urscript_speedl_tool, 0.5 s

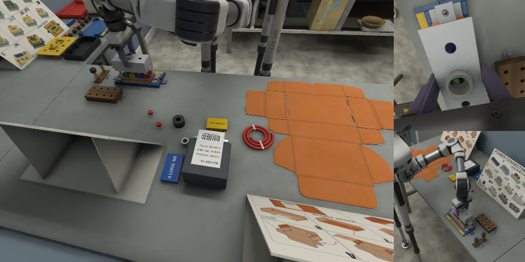R -294 416 667, 0 100 0, -20 0 -98, 58. Base. Camera 524, -6 81 59, 100 7 0

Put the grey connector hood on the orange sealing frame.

speedl(in_tool([0.003, -0.007, 0.059, 0.00, 0.00, 0.00]), a=5)
rq_move(144)
set_base([0.000, 0.000, 0.000])
